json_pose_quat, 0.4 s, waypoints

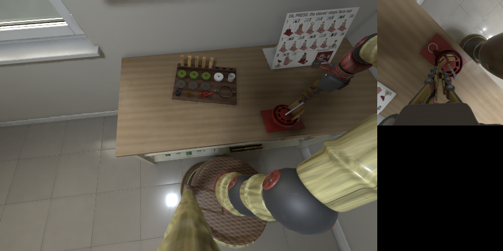R 505 -242 190, 0 0 -100, -91 42 0, 6. Base. Camera 31 202 779, 35 8 -93, 23 -97 0
{"arm": {"position": [0.505, -0.242, 0.190], "rotation": [0.001, 0.538, -0.843, -0.001], "gripper": 0.006}, "base": [0.000, 0.000, 0.000]}

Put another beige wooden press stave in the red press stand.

{"arm": {"position": [0.505, -0.240, 0.191], "gripper": 0.000}}
